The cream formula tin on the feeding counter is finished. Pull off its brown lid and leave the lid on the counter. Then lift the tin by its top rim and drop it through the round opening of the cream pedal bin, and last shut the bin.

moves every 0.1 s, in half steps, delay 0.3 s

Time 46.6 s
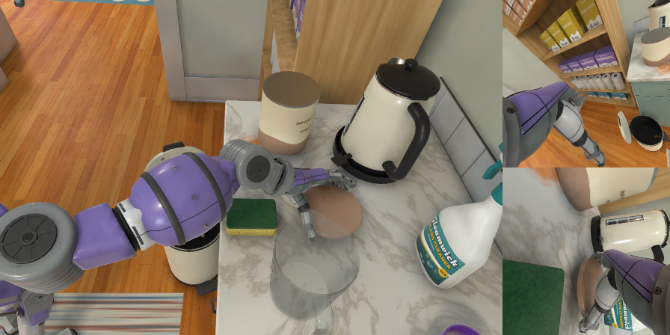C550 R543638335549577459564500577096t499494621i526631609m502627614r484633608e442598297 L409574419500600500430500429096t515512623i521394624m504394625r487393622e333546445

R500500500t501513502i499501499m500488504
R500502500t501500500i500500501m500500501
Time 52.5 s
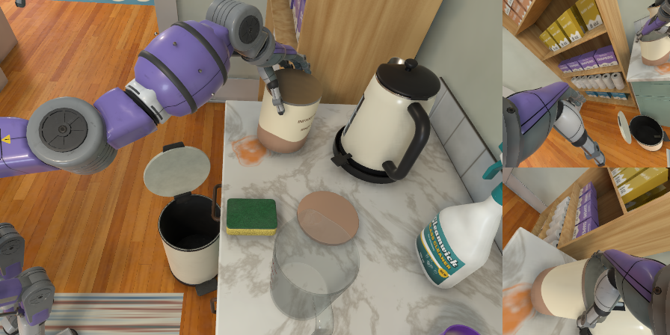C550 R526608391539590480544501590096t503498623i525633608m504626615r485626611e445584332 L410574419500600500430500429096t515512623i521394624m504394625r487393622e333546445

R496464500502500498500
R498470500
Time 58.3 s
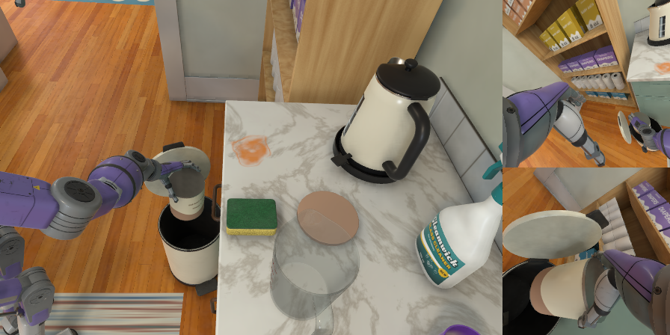C550 R458726415539590481544500590096t502498623i524633608m504625615r485626611e421640339 L410574419500600500430500429096t515512623i521394624m504394625r487393622e333546445

hold
R498496500
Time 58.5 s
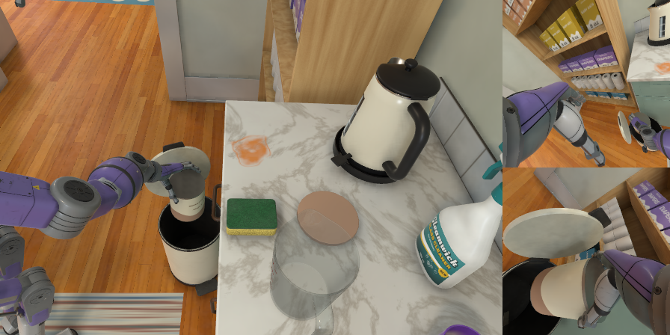C550 R458726414539590481543500590096t502498623i524633608m504625615r485626611e420641339 L410574419500600500430500429096t515512623i521394624m504394625r487393622e333546445

R498506500e494518494 L500510500e506516502
R496522500500500500500e483546487 L500524500e512536507
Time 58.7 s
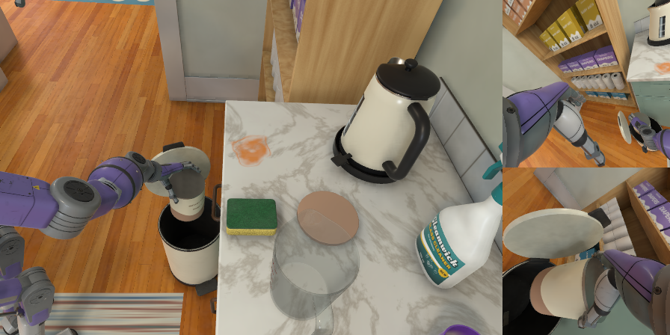C550 R458726414539590481544500590096t502498623i524633608m504625615r485626611e420641339 L410574419500600500430500429096t515512623i521394624m504394625r487393622e333546445

R496538500e475568485 L500542500e513554511
R498548500e470576491 L500552500e513560511
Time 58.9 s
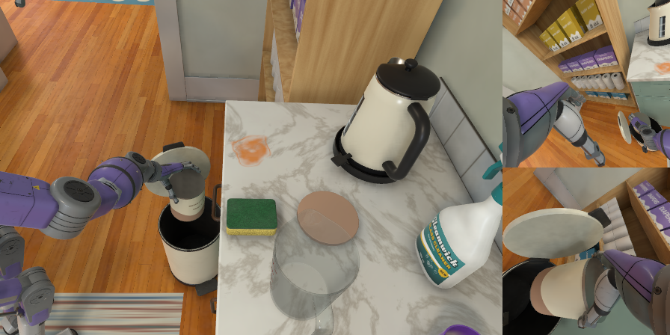C550 R458727414539590481544500590096t502498623i524633608m504625615r485626611e420642339 L410574419500600500430500429096t515512623i521394624m504394625r487393622e334547445

R500552500e470572495 L500556500e513560513
R500546500e476566495 L500550500e511554511
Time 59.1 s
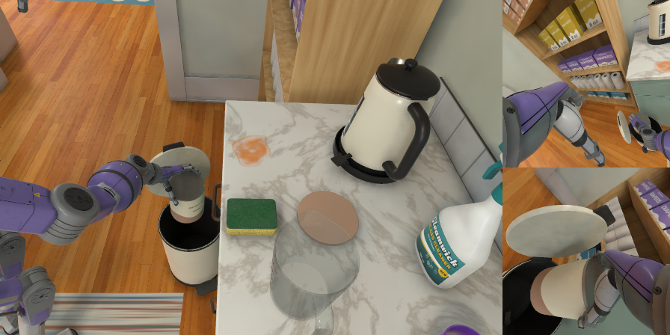C550 R457730414539590481544501590096t502498623i524633608m504625615r485626611e419645338 L410577419500600500430500429096t515512623i521394624m504394625r487393622e334550445

R498538502e482560493 L500544500e510550508
R500530502e488554493 L498538498e508544506
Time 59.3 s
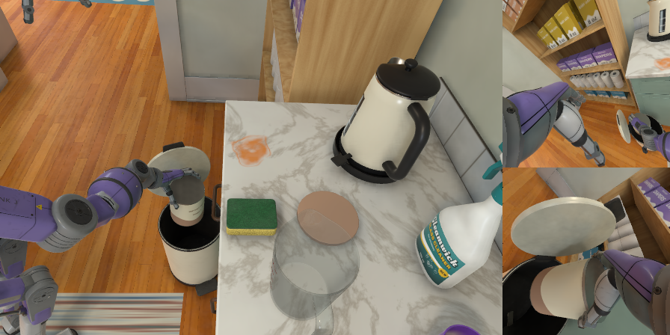C550 R457736414539590481544501590096t502498623i524633608m504625615r485626611e415653338 L410583419500600500430500429096t515512623i521394624m504394625r487393622e336556447

R498532502e486556493 L498538500e510544506
R500532502e484556495 L498536500e510544506
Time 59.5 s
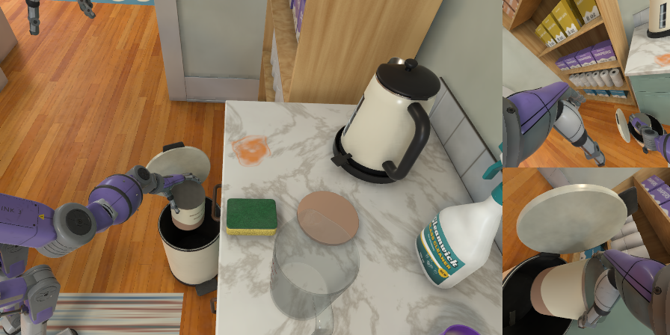C550 R457742414539590481544501590096t502499623i524633608m504625615r485626611e412663337 L410590419500600500430500429096t515512623i521394624m504394625r487393622e337565448

R500532502e480560495 L498536498e510546506
R502518502e482558491 L498524498e510538502
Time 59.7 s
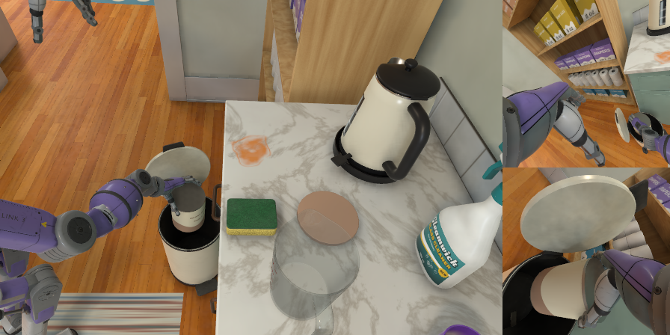C550 R457745414539590480544501590096t502499623i524633608m504625615r485626611e411666337 L410593419500600500430500429096t515512623i521394624m504394625r487393622e338567449

R500502504e482538495 L496508498e506520500
R500492502
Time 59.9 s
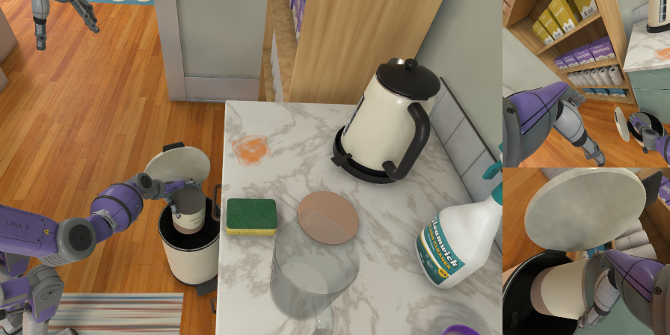C550 R457750414539590481544501590096t502499623i524633608m505625615r485626611e409671337 L410597419500600500430500429096t515512623i521394624m504394625r487393622e339572449

hold
hold
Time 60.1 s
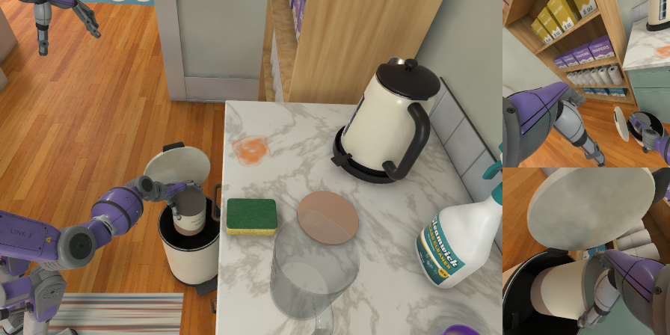C550 R458752414539590481544501590096t502499623i524633608m505625615r485626611e407679336 L410599419500600500430500429096t515512623i521394624m504394625r487393622e340577450

hold
R500504500t498522501m499484504r501491505
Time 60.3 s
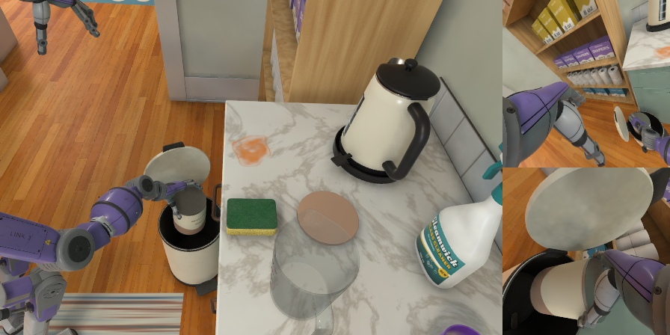C550 R458751415539590481544500590096t502499623i524633608m504625615r485626611e406679336 L409599419500600500430500429096t515512623i521394624m504394625r487393622e340577450

R500504500t499506501m500495502r500497502
R500502500t500499500i500501500m500501500r500501500
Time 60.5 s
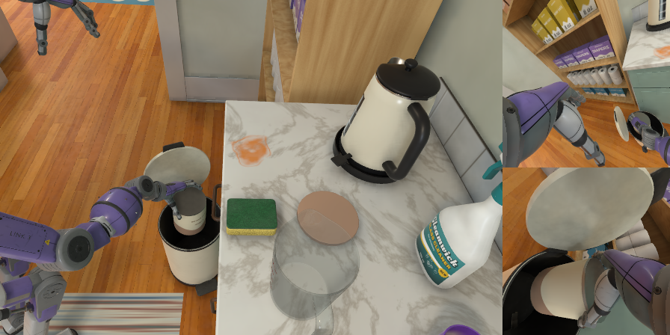C550 R458751415539590481544500590096t502499623i524633608m504625615r485626611e406679336 L410599419500600500430500429096t515512623i521394624m504394625r487393622e340577450

R498498502t499499500i500502499m500501499r500501499
Rt499498499i500502497m499502497r500503497
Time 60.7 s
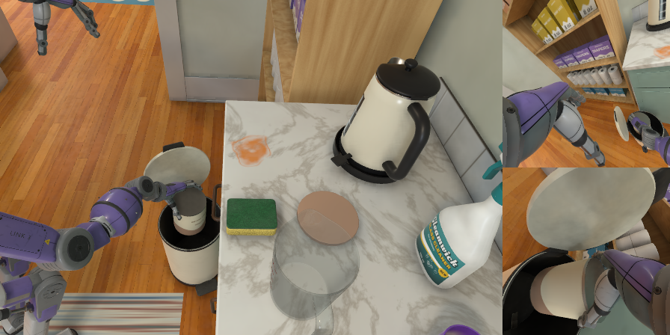C550 R458752414539590481543500590096t502499623i524633608m505626615r485626611e406679336 L410599419500600500430500429096t515512623i521394624m504394625r487393622e340577450

R498508498t505481494i499503496m500505494r501505494
Rt509477492i498497500m500502496r502502496
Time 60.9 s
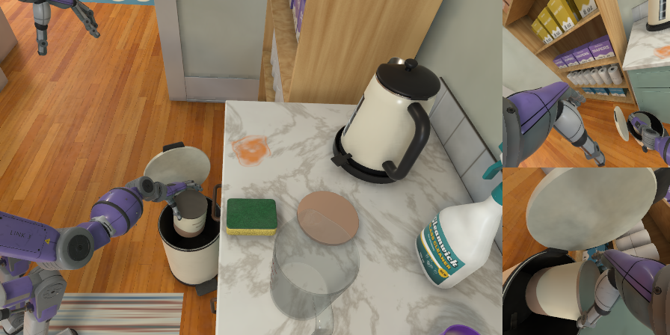C550 R458752415540590481543500590096t502498623i524633608m505625615r485626612e406679337 L409599419500600500430500429096t515512623i521394624m504394625r487393622e340577450

Rt510478491i498498500m500500499r502500498
Rt508486493i498497501m500498501
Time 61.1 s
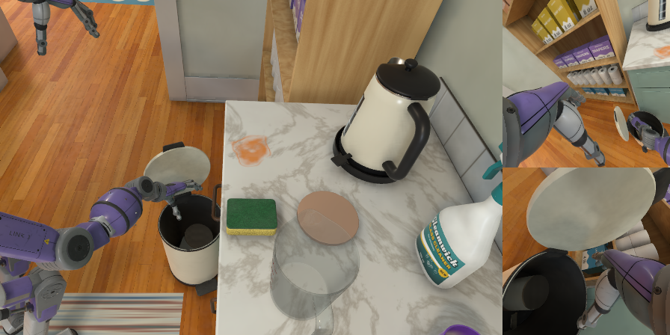C550 R458752415540590481543500590096t502496622i524634607m504627613r485627610e406679336 L409599419500600500430500429096t515512623i521394624m504394625r487393622e340577450

Rt505492495i499495502r501498501
Rt503495497
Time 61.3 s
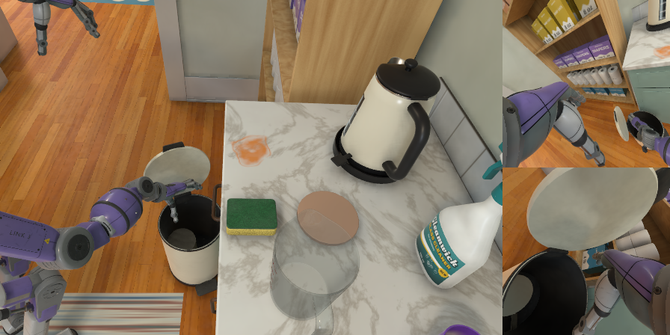C550 R458752415540590481543500590096t508480617i523633608m505629610r486629607e406679337 L409599419500600500430500429096t515512623i521394624m504394625r487393622e340577450

Ri500496502
R500480498500498502500
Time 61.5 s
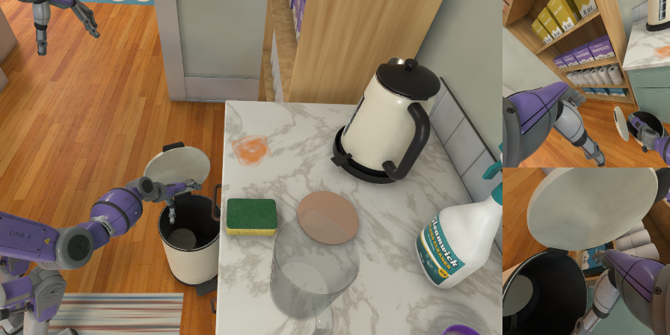C550 R458752415540590481543500590096t513471613i522631608m505628611r487628607e406679337 L409599419500600500430500429096t515512623i521394624m504394625r487393622e340577450

R500444498502492506500
R502412498504488510500i500499500
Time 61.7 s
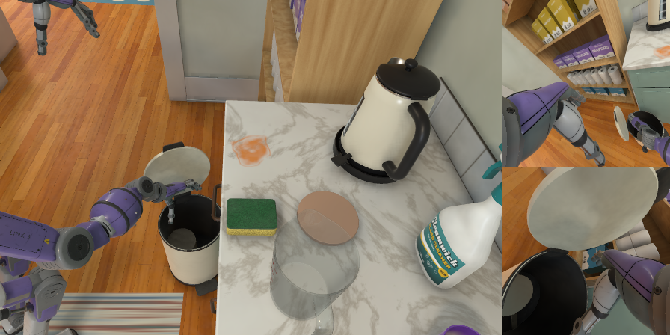C550 R458753415539590481543500590096t515468611i521627610m505627611r487627608e406679337 L409599419500600500430500429096t515512623i521394624m504394625r487393622e340577450

R502398498505486512500
R502392498505486514500
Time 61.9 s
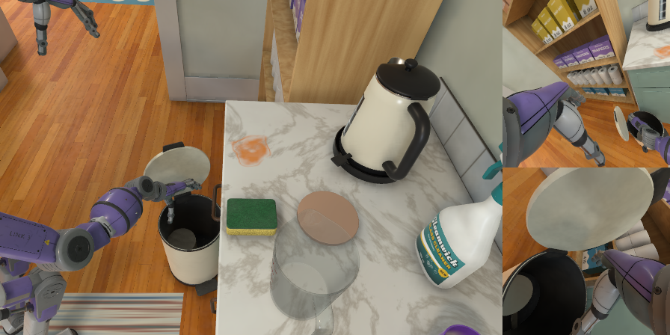C550 R458747415538591483541500591096t515467610i521627610m505627611r487627608e408679333 L409599419500600500430500429096t515512623i521394624m504394625r487393622e340577450

R502390498503484514500
R502388500503484514500
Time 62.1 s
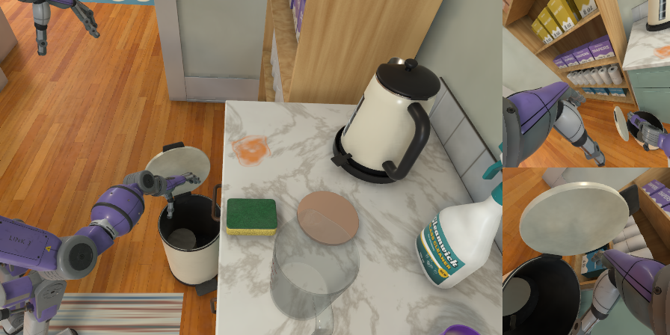C550 R458740414536592485538500592096t515467610i521626610m505627611r487627608e410678331 L409599419500600500430500429096t515512623i521394624m504394625r487393622e340577450

R502386498503484514500
R496392508503486514500e546460494
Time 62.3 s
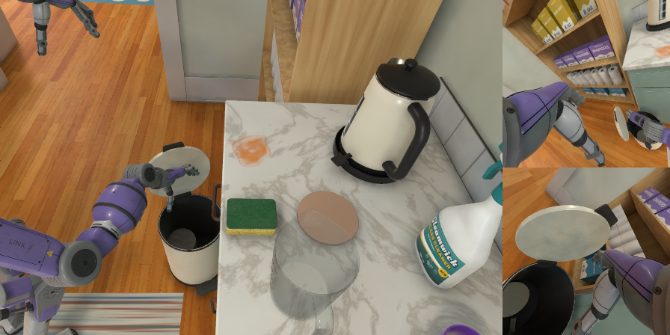C550 R458726414532594490532500595096t515467610i521626610m505627611r487627608e417674324 L409599419500600500430500429096t515512623i521394624m504394625r487393622e340577450

R487400521503486514500
R472424545503488512500
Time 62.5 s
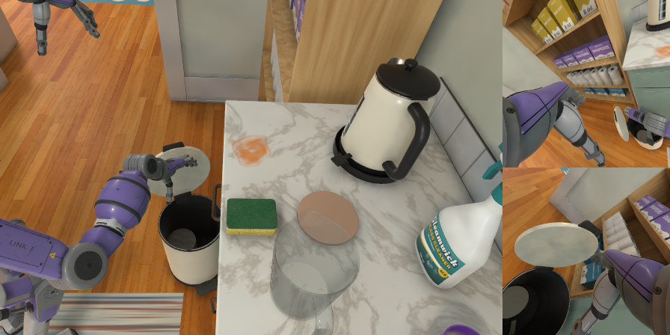C550 R457717414529595492527500596096t515467610i521626610m505627611r487627608e419672323 L409599419500600500430500429096t515512623i521394624m504394625r487393622e340577450

R454454570
R442484585
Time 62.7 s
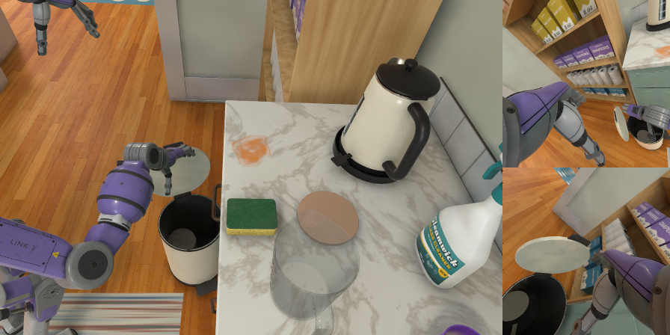C550 R456703416524597495521500598096t515467610i521626610m505627611r487627608e426666323 L409599419500600500430500429096t515512623i521394624m504394625r487393622e340577450

R439496591
R448518580
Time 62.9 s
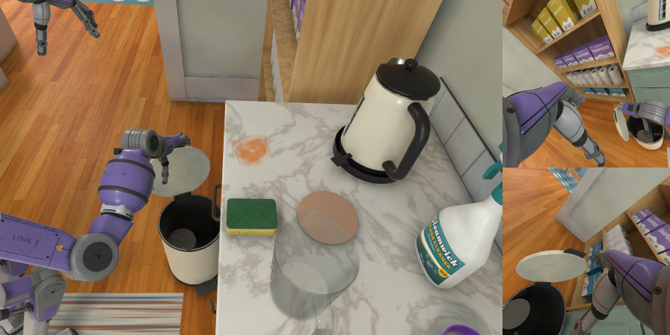C550 R453699421521598497518499598096t515467610i521626610m505627611r487627608e427665325 L409599419500600500430500429096t515512623i521394624m504394625r487393622e340577450

R461546556
R476572531
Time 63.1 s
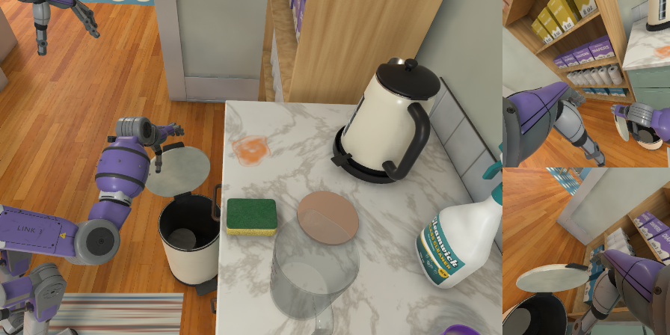C550 R447698430521598496518500598096t515467610i521626610m505627611r487627608e425666334 L409599419500600500430500429096t515512623i521394624m504394625r487393622e340577450

R491586512
R505576486
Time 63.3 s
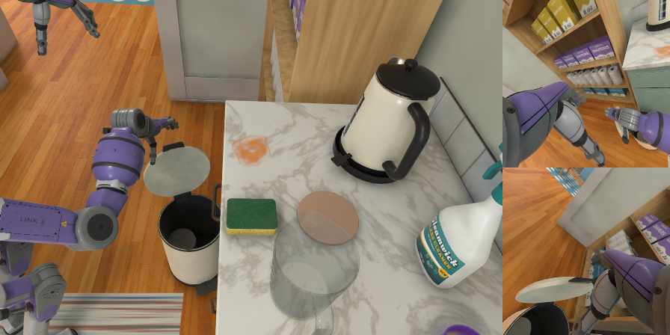C550 R442700438521598496518500598096t515467610i521626610m505627611r487627608e422666342 L409599419500600500430500429096t515512623i521394624m504394625r487393622e340577450

R514554459
R523528437
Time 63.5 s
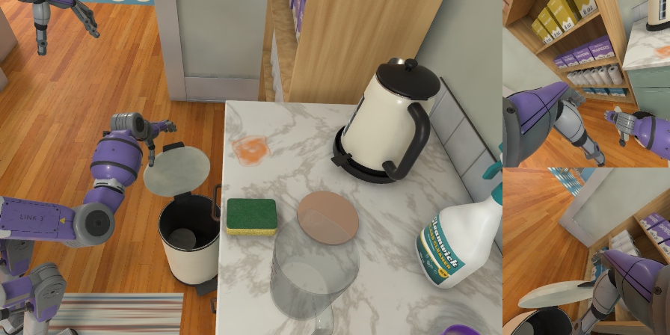C550 R440708441521598496518500598096t515467610i521626610m505627611r487627608e419668345 L409599419500600500430500429096t515512623i521394624m504394625r487393622e340577450

R526508429
R526500425
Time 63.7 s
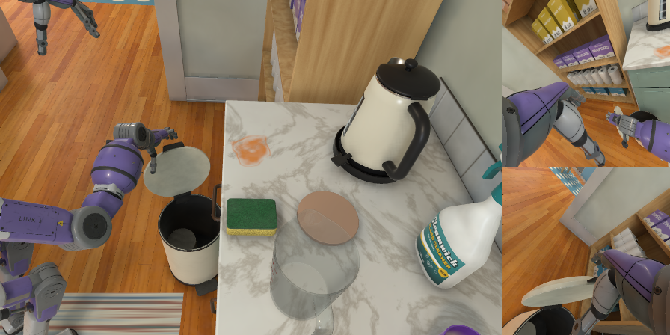C550 R440716439521598496518500598096t515467610i521626610m505627611r487627608e417670344 L409599419500600500430500429096t515512623i521394624m504394625r487393622e340577450

R528500425e522492427
R528504423m499499500
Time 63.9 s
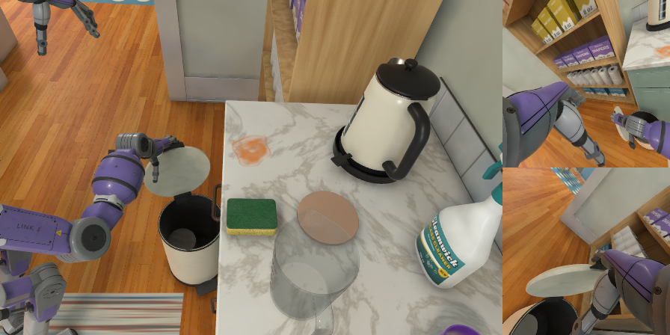C550 R443718432521598497518499598096t515467610i521626610m505627611r487627608e417672338 L409599419500600500430500429096t515512623i521394624m504394625r487393622e340577450

R528510421
R528516417
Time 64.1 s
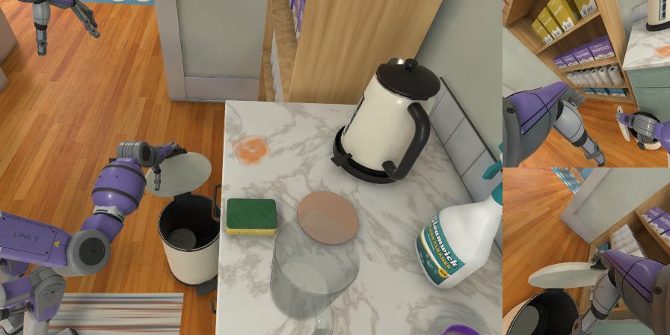C550 R446717424521598497518499598096t515467610i521626610m504628611r487628608e419672330 L409599419500600500430500429096t515512623i521394624m504394625r487393622e340577450

R530522417m500499501
R528528417m500499501
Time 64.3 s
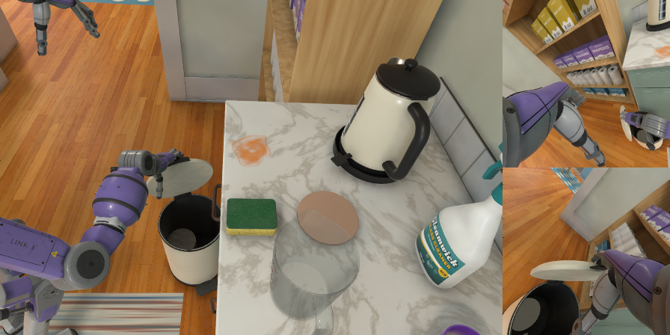C550 R448718416521598497518499598096t515467610i521626610m504628611r487627608e421671323 L409599419500600500430500429096t515512623i521394624m504394625r487393622e340577450

R526530419
R514506429
